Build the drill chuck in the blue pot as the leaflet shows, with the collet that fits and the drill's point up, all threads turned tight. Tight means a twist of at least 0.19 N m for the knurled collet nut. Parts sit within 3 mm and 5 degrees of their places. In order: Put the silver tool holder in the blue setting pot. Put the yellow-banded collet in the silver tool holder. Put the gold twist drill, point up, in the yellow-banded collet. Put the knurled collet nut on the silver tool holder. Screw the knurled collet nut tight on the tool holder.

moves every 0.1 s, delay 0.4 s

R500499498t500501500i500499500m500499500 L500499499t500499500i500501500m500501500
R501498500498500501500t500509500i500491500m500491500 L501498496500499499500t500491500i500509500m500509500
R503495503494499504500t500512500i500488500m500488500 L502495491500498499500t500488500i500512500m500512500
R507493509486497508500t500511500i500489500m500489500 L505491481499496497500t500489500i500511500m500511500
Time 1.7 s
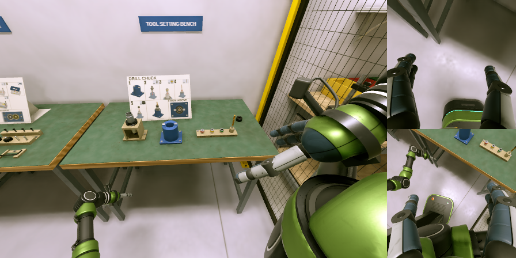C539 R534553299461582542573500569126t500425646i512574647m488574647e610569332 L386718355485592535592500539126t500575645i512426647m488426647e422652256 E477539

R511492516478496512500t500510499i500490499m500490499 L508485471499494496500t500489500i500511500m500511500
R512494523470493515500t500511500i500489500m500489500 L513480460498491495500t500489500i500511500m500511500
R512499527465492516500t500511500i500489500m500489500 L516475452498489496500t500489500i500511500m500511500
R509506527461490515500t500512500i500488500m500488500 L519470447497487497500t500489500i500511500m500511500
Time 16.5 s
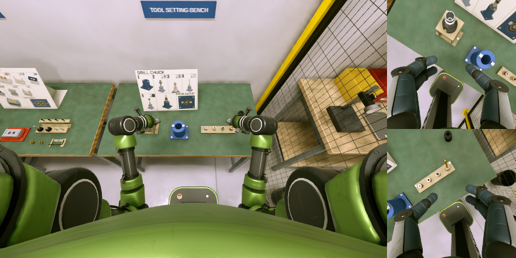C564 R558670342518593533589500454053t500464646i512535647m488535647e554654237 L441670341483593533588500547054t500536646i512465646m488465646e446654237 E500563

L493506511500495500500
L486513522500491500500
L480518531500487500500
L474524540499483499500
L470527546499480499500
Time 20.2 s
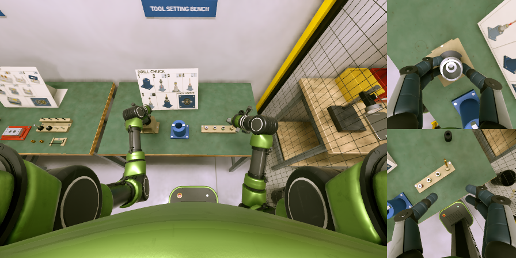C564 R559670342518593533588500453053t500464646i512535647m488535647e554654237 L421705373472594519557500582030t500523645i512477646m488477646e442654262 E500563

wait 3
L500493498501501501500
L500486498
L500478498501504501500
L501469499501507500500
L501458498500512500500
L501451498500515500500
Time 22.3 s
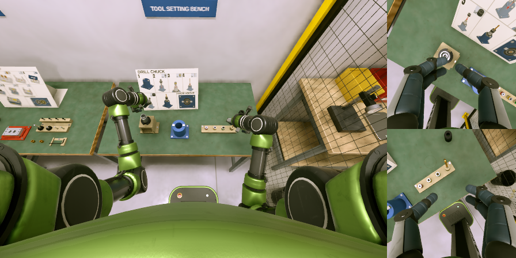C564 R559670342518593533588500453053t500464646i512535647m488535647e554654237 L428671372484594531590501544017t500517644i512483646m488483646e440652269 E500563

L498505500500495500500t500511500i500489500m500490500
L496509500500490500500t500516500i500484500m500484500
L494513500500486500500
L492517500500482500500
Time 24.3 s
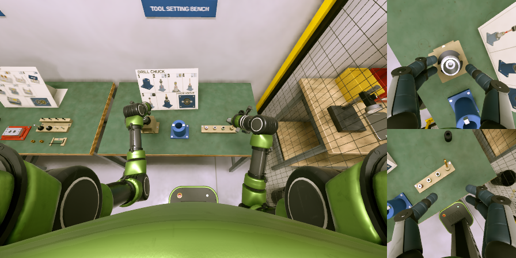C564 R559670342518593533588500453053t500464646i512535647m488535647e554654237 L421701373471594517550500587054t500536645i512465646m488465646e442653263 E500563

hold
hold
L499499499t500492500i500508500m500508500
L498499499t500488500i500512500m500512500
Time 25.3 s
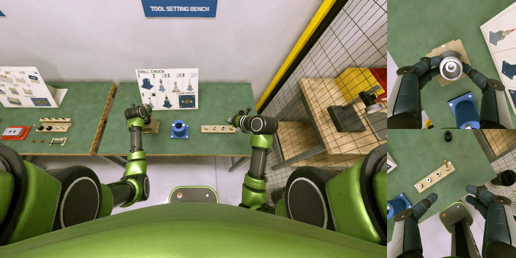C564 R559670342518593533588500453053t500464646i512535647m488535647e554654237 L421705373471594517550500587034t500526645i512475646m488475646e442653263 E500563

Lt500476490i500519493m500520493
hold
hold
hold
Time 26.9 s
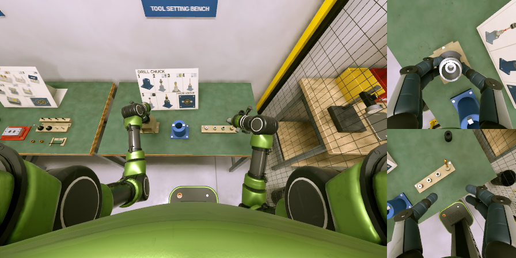C564 R559670341518593533588500453053t500464646i512535647m488535647e554654236 L421698373472594519556500583028t500522644i512478646m488477646e442653262 E500563

L507455497500521500500
L516463495500521500500
L531476493500522500500
L545487491500523500500
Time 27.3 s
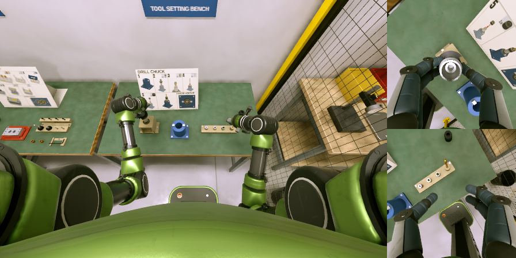C564 R559670342518593533588500453053t500464646i512535647m488535647e554654236 L421683373476594525572500570028t500522644i512478646m488477646e441653265 E500563

L555495489500524500500
L559498489500524500500
L560500488500524500500
L559500489500524500500
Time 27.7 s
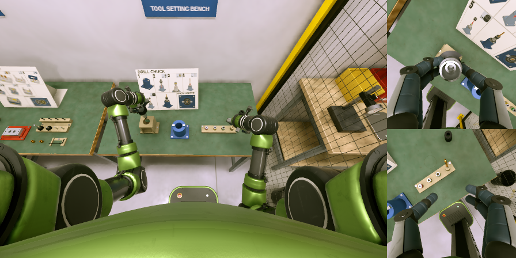C564 R559670341518593533588500453053t500464646i512535647m488535647e554654236 L425672372482594530586500551028t500522644i512478646m488477646e440652269 E500563

L559500489500525500500
L558499489500525499500
L557499489500524499500
L554500490500522499500
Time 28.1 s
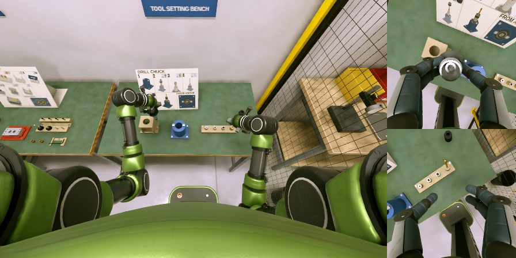C564 R559670342518593533588500453053t500464646i512535647m488535647e554654236 L443672369490594533597501526028t500522644i512478646m488477646e442653267 E500563

L545506491500518500500t500477491m500521492
L533512493500514500500
L519516495
L509516497
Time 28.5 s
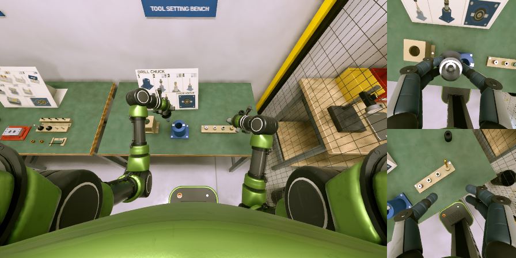C564 R559670342518593533588500453053t500464646i512535647m488535647e554654236 L462673366500594534600501499028t500522644i512478646m488477646e445653267 E500563

L503510498
hold
hold
hold
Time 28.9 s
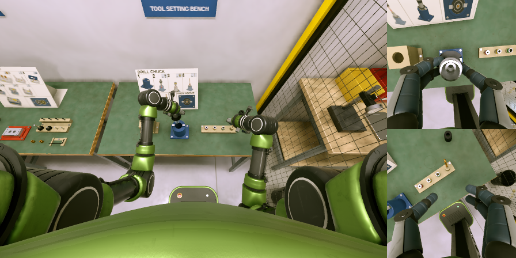C564 R559670342518593533588500453053t500464646i512535647m488535647e553654236 L474677364506594534598501481028t500522644i512478646m488477646e446653267 E500563

hold
hold
hold
L499496497
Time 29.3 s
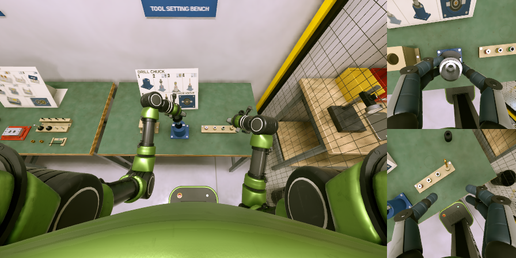C564 R559670342518593533588500453053t500464646i512535647m488535647e554654236 L475680365506594534598501481028t500522644i512478646m488477646e447653266 E500563

hold
L499496497500501500500
hold
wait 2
L500500498500502500500
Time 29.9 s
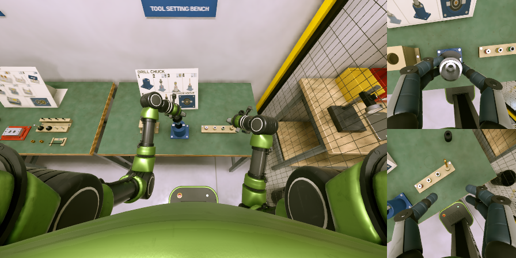C564 R559670342518593533588500453053t500464646i512535647m488535647e554654236 L475680364506594534598500481028t500522644i512478646m488477646e447653266 E500563

L500504498500505500500
L500512499500510500500
L500518499500514501500
L500524499500518501500
L500528499500519501500
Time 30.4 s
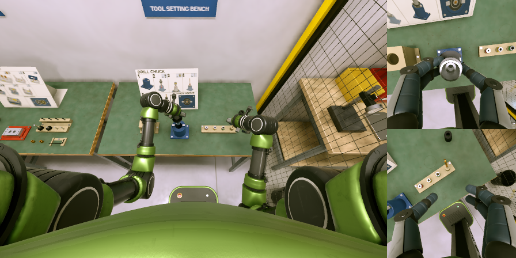C564 R559670342518593533588500453053t500464646i512535647m488535647e554654236 L475680364507594533598500479028t500522644i512478646m488477646e446653266 E500563

L499531499500517501500
L499532499500513501500
L499527498500508501500
L500520498
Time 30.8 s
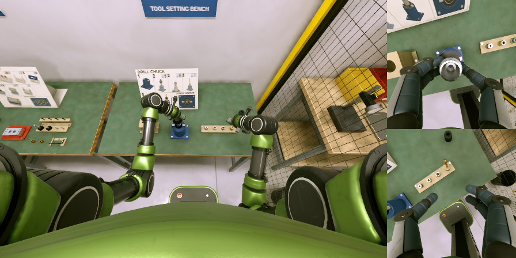C564 R559670342518593533588500453053t500464646i512535647m488535647e554654236 L475686364510594532594501466028t500522644i512478646m488477646e446652268 E500563

L500514498
L500510498
L500508498
L500506499
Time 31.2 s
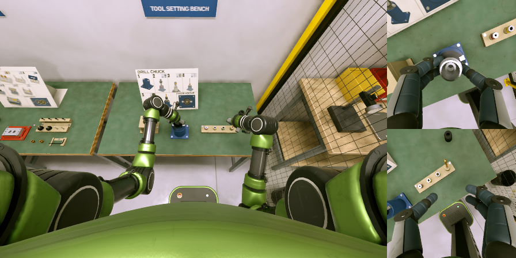C564 R559670341518593533588500453053t500464646i512535647m488535647e554654236 L475698364515594529587502451028t500522644i512478646m488477646e446652270 E500563

L500503499
hold
hold
hold
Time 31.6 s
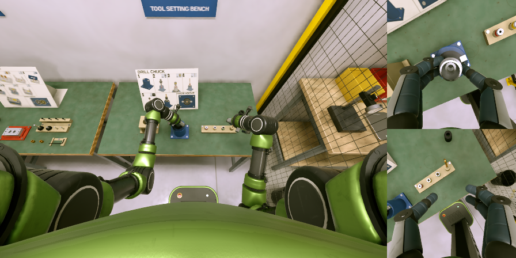C564 R559670341518593533588500453053t500464646i512535647m488535647e554654236 L475703364515594529587502450028t500522644i512478646m488477646e446652270 E500563

L500499499t500489496i500510497m500511496
Lt500501500i500501500m500501500
Lt500501500i500499500m500499500
Lt500502500i500497500m500497500
L500500498t500503500i500496500m500496500
Lt500507500i500493500m500493500
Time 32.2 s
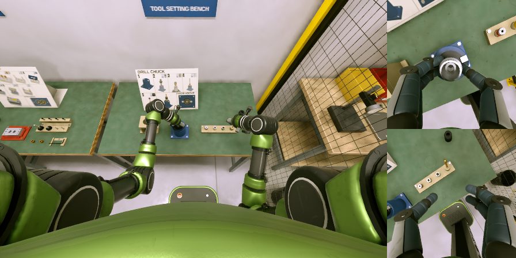C564 R559670342518593533588500453053t500464646i512535647m488535647e554654236 L475705365515594529587502450028t500522644i512478646m488477646e446652270 E500563

Lm500495500
hold
Lt500502501i500498500
hold
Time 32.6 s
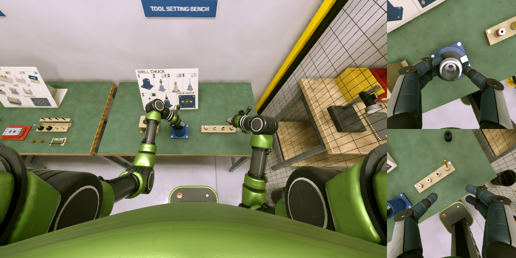C564 R559670342518593533588500453053t500464646i512535647m488535647e553654237 L475704365515594530587502450035t500526645i512474646m488473647e446652271 E500563

Li500499500
Lt500501500
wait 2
R497505503499499500500t500508500i500491500m500491500 L500492499
R494513507497497501500t500503500i500498500m500498500 L500482499
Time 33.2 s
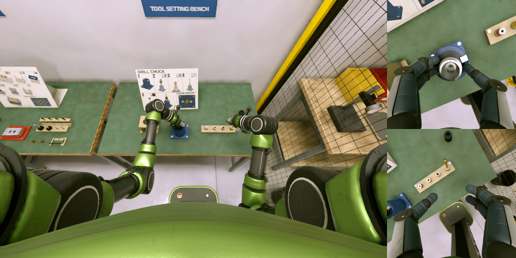C564 R559670342518593533588500453053t500464646i512535647m488535647e553654237 L475705365515594529587502450047t500533646i512469646m488469647e446652271 E500563

R489524514495494502500t500511497i500491498m500491498 L499466499
R485533520492492503500t500505500i500494500m500494500 L495455499500498500500
R481542526490490503500i500495500m500495500 L480454497500492499500
R478549530489488503500t500502502i500497501m500497501 L463460495500485499500
R475553531488487504500t500509498i500494499m500494499 L449469493500479499500
R474554532488487504500t500502500i500498500m500498500 L442474492501476499500
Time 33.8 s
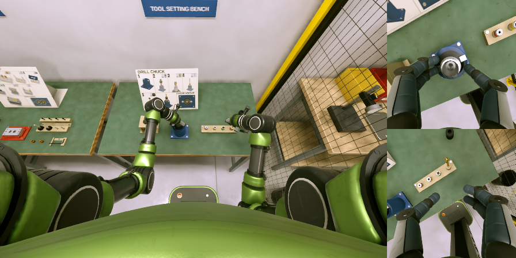C564 R557674344516594531590499456043t500470645i512530646m488530646e554654239 L475700365515594530587502450047t500533646i512469646m488469647e446652271 E500563

R474554532488487504500 L439476491501475499500
R475554533488487504500 L439477492500475500500
R476553532489487504500 L439477492500474500500
R478552530490488504500i500501500m500501500 L439477493500474500500
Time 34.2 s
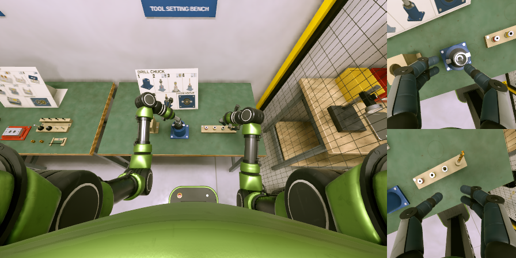C564 R550689353510597521594498467031t500476645i512524647m488524647e555655251 L466687364511594531593501462047t500533646i512469646m488469647e444652268 E500563

R483548522492490503500 L439478492500474500500
R488543514494493503500 L440478492500475500500
R493536506 L446480492500477500500
R497529502 L452482493501480500500
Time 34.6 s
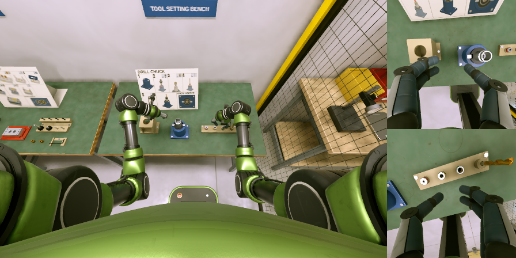C564 R541709365503600507599498484029t500476645i512523646m488523646e555651274 L443678361502594534600500493047t500533646i512469646m488469647e441653263 E500563

R499523499 L462485494500484500500
R501517499 L471488495500487500500
R501511499 L482492497
hold
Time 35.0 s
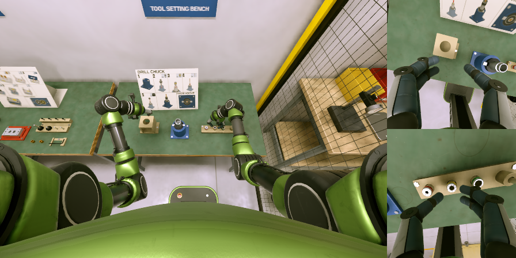C564 R537722370500600500600500491030t500476646i512524646m488524646e555648283 L426672359494594534598500518047t500533646i512469646m488469647e439653262 E500563

hold
hold
hold
hold
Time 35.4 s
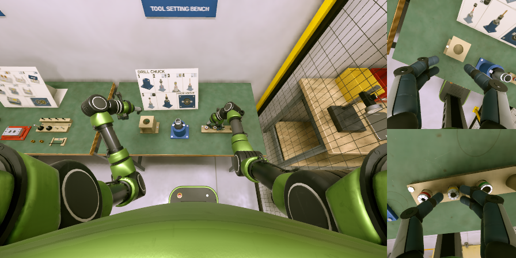C564 R537729370500600500600500491030t500476646i512524646m488524646e555647286 L416668358490594532594499533047t500533646i512469646m488469647e438653263 E500563

hold
L501500499
hold
R500499498
hold
L501499499
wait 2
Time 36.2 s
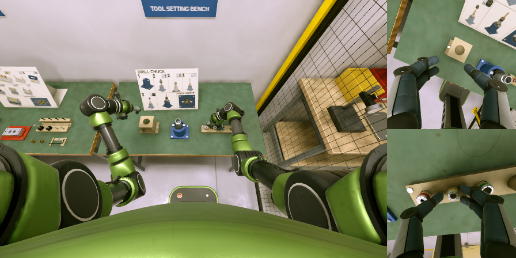C564 R537729370500600500600500491030t500476646i512524646m488524646e555647286 L415668358489594532594499534047t500533646i512469646m488469647e437653263 E500563

R501500500t500505500i500495500m500495500
R502500500500500499500
Rt500505500
Rt500505500i500495500m500495500
Rt500504500i500495500m500495500
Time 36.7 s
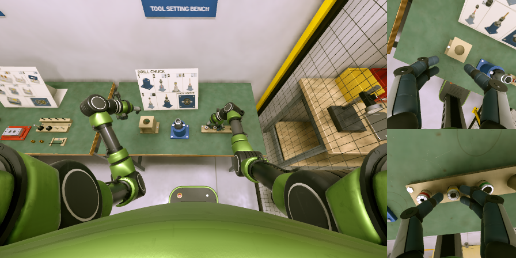C564 R537729370500600500600500491030t500476646i512524646m488524646e555647286 L415668358489594532594499534047t500533646i512469646m488469647e437653263 E500563

Rt500503499i500498499m500498499
Rt500508497i500494498m500496498
R500499499t500513494i500490496m500492497
R500494499t500510496i500491497m500494498
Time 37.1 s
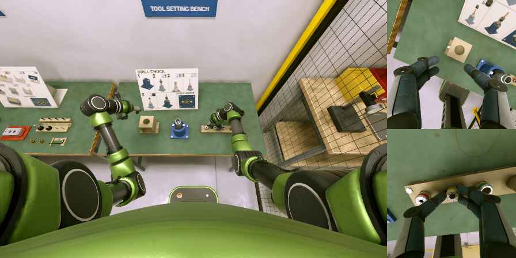C564 R537729370501600500600499491019t500482646i512518647m488518647e555647286 L415668358489594532594499534047t500533646i512469646m488469647e437653263 E500563

R500487499t500508497
R500479499i500490497m500494498
R499473499
R492465499500498500500t500509497m500493498
